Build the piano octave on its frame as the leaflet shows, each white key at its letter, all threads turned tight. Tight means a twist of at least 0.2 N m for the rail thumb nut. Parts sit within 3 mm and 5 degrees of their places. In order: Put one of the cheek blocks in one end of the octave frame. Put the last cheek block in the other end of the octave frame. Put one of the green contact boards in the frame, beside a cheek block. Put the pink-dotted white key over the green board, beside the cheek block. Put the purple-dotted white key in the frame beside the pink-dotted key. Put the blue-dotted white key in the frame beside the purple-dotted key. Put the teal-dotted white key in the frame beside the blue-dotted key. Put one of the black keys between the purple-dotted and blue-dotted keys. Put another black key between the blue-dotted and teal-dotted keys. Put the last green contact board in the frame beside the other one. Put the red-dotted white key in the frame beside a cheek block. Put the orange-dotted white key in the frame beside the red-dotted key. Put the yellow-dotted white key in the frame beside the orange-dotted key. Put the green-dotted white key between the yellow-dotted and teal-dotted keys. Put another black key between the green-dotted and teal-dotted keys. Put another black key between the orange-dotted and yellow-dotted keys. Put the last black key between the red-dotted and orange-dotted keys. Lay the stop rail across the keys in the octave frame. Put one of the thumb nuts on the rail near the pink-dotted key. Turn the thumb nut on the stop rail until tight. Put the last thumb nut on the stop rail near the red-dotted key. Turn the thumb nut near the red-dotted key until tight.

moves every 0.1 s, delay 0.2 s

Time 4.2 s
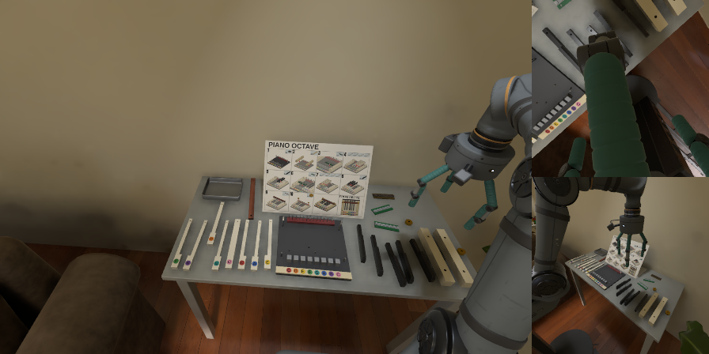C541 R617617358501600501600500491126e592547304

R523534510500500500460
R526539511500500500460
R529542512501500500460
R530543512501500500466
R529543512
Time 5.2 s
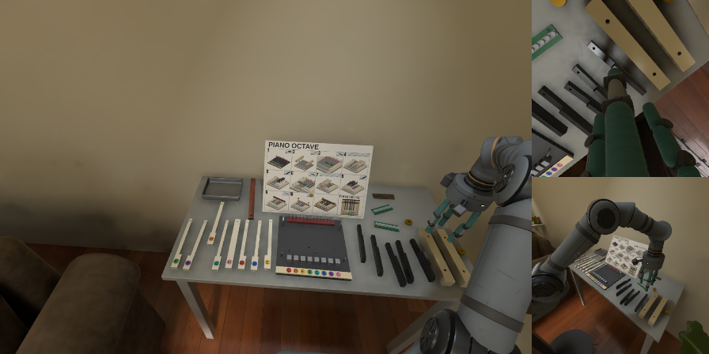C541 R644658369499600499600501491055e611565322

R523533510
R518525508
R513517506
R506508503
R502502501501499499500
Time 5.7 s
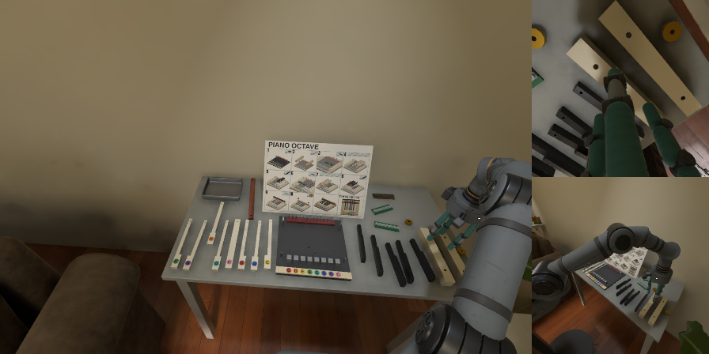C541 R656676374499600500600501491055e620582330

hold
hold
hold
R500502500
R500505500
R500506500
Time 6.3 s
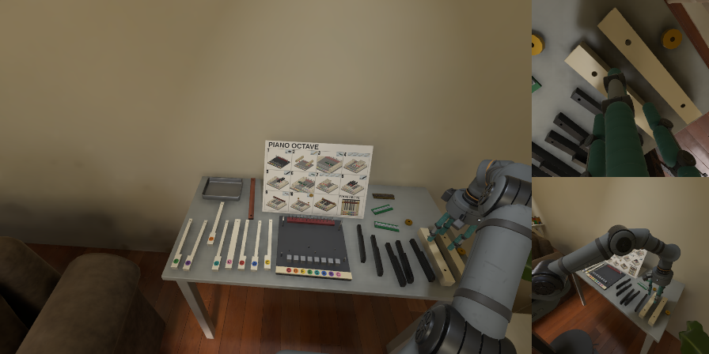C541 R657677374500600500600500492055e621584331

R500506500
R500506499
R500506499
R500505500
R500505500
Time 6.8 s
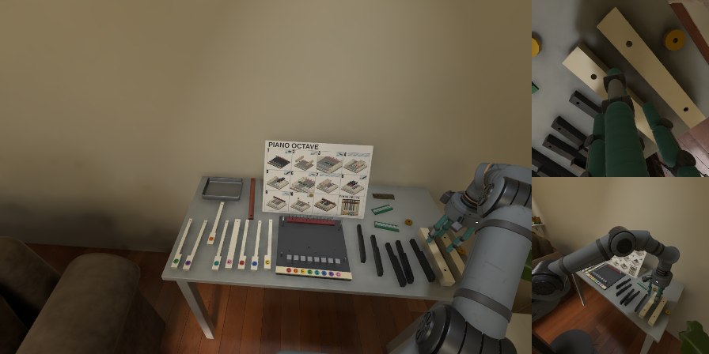C541 R657680374500600500600500492055e622585331

R500506499
R500506499
R500506500
R500505500e501504498
R500505500e501504497
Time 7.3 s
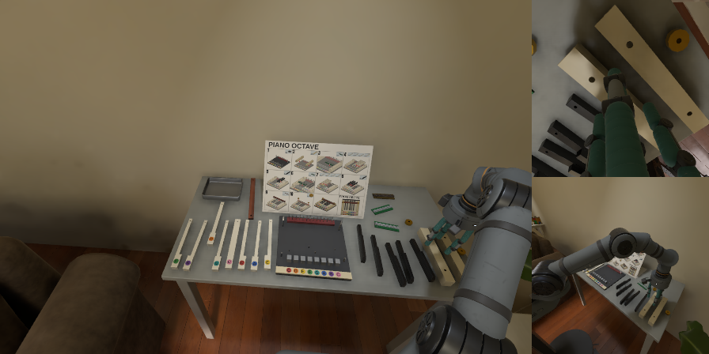C541 R657683374500600500600500492055e622587332

R500506499
R500506500
R500506500500499500500
R501505500
R500505500
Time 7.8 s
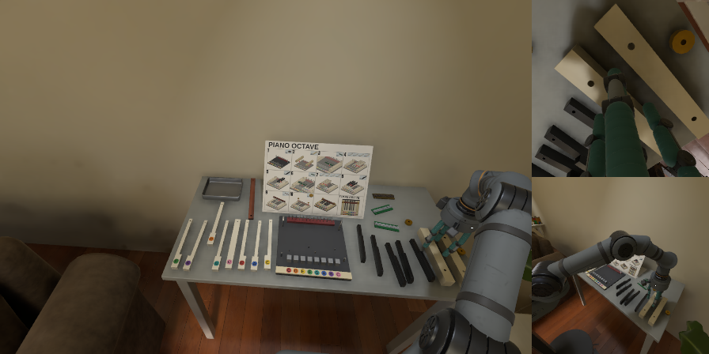C541 R656687374500600500600500492055e623589331

R500506500
R500505500
R500503500
hold
hold
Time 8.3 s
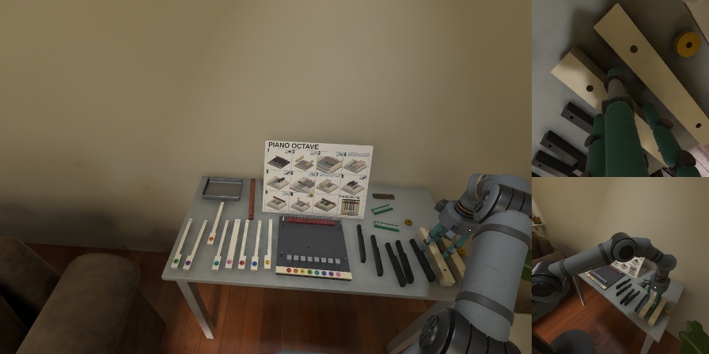C541 R657690374500600500600500493055e623591332

R500500500500500500477
hold
hold
hold
hold
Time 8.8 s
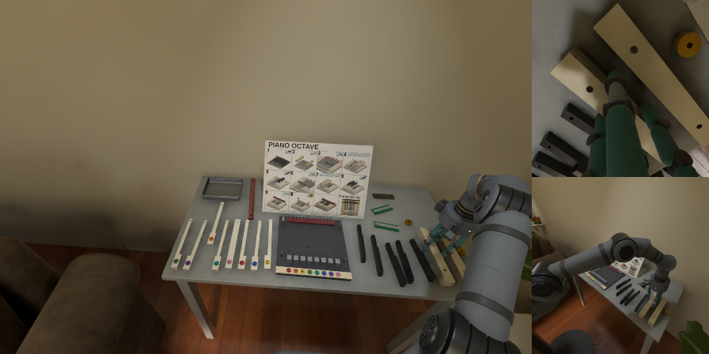C541 R657690374500600500600500493046e623591332

hold
hold
hold
R500499500
R500493500
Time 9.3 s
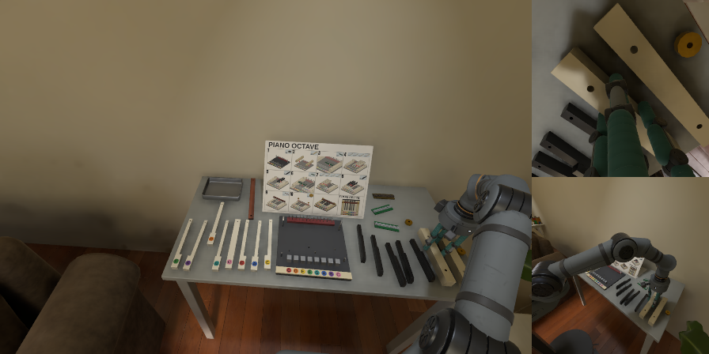C541 R657690374500600500600500493042e623591332

R500483500
R499470500
R497459500
R486457502
R471463504
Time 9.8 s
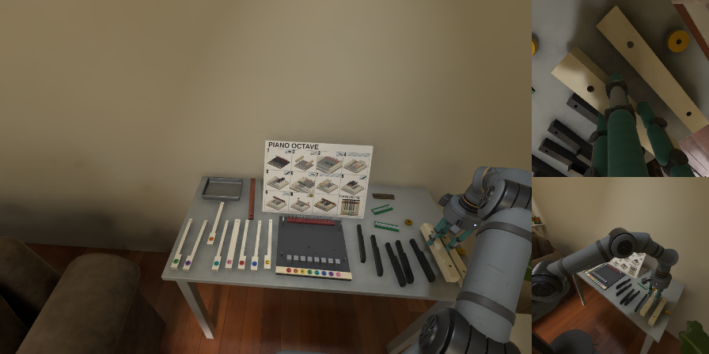C541 R656680374500600501600500493042e622586331

R456476506
R448490506499501500500
R446498506
R446500506e473487501
R446500506e473490501
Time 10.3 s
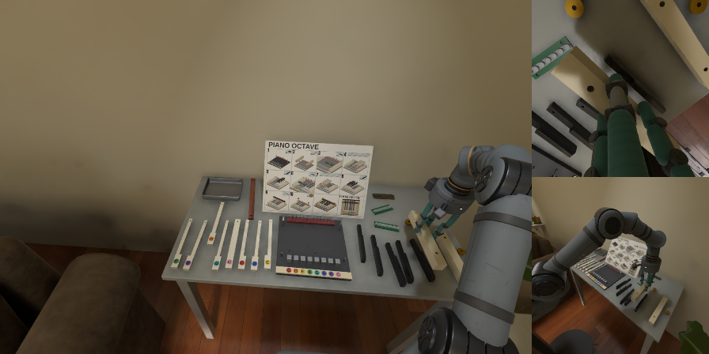C541 R636667377501600501600499492042e611571329

R446500505
R445500506
R445500507
R446500506
R446500506500501500500
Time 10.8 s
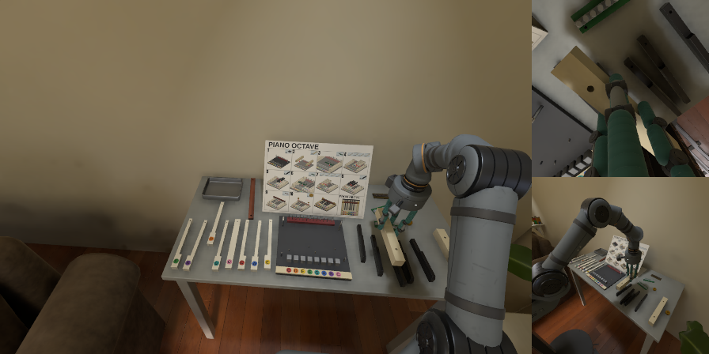C541 R607667380501600501600499492042e595564330

R449500505
R454500505
R467504504
R481510502
R492509501
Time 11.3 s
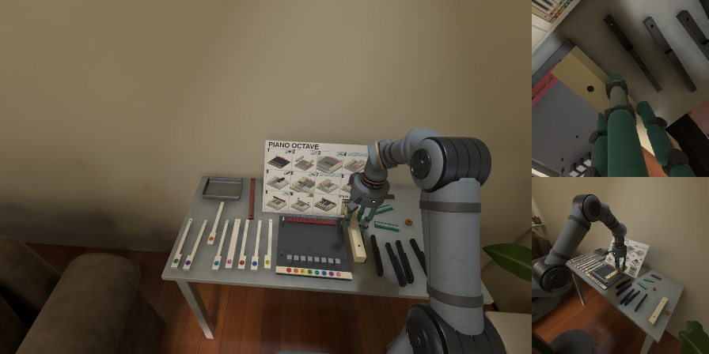C541 R579667384501600501600499491042e579562333

hold
R500500500
hold
hold
R500500501
R499501503500501501500
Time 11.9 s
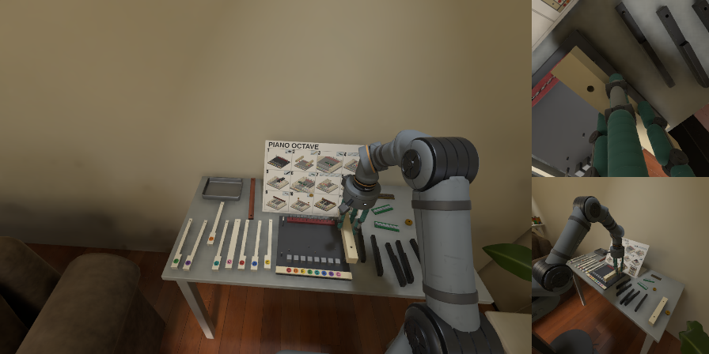C541 R576670384501600501600499491042e576563335

R498502504
R499504502
R499505501
R500505500
R500506500
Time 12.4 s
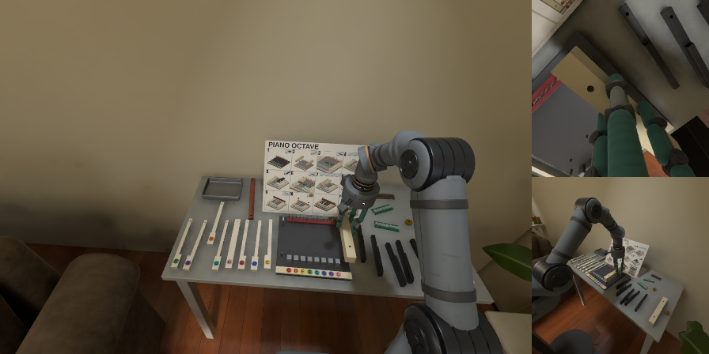C541 R576672385500600501599500490042e576564336

R500508500
R500506500
R500504500
R500505500
R500506500
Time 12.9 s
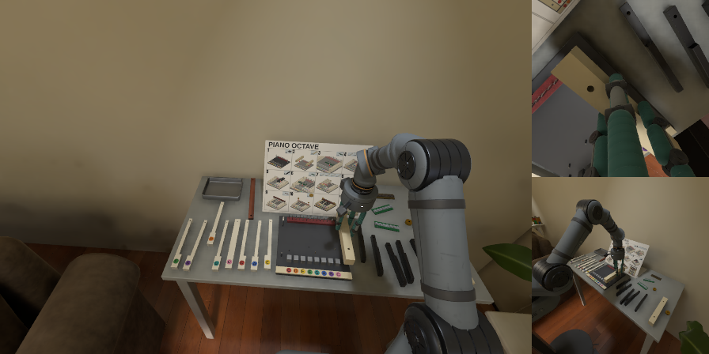C541 R575675385500600501599500490042e576565338

R500506500
R500505500
R500499500
R500499500
hold
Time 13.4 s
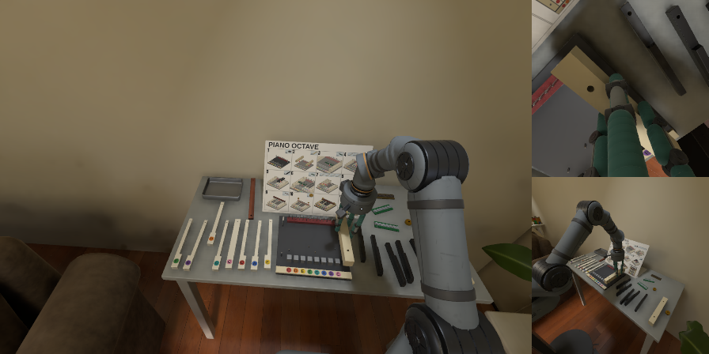C541 R576677386500600502599500490042e576566339

hold
hold
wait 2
R500500500
R501501499
R501502499
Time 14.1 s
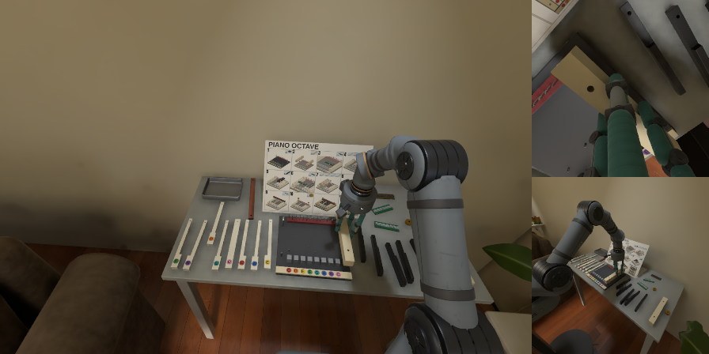C541 R575677385500600501599500490042e576566338

hold
hold
R501501500
hold
R501500500
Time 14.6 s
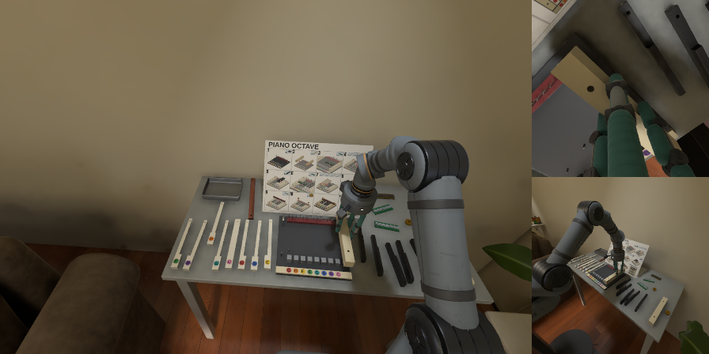C541 R576678385500600501599500490042e576567338

R500501500
hold
R500501500
R500501500
R500502501
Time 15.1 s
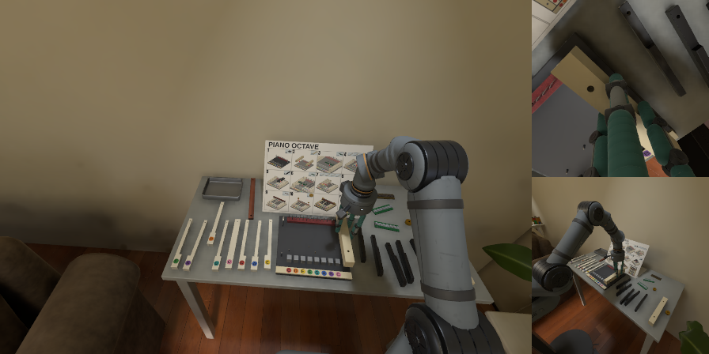C541 R576678385500600501599500490042e576567339

hold
hold
hold
R500501499
R500504499
R500505500
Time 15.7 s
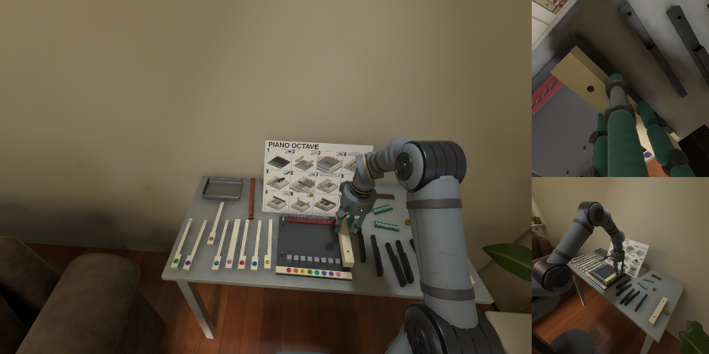C541 R576679385500600501599500490042e576567339

R500505500
R500505500
R500506500
R500505500
R500505500
